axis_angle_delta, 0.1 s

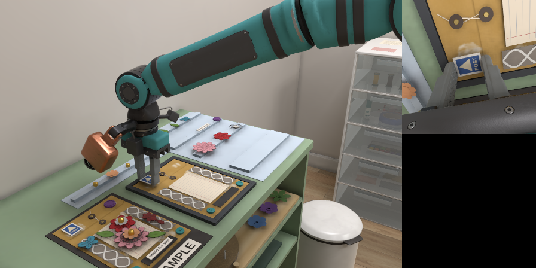R 725 -2 19, 0 0 -100, -98 19 0, 33. Camera 290 671 494, 36 -83 -42, -92 -39 -2

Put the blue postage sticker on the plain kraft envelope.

position: 0.0 0.0 -0.7; rotation: 0.94 0.08 0.32 0.1; gripper: 2.7
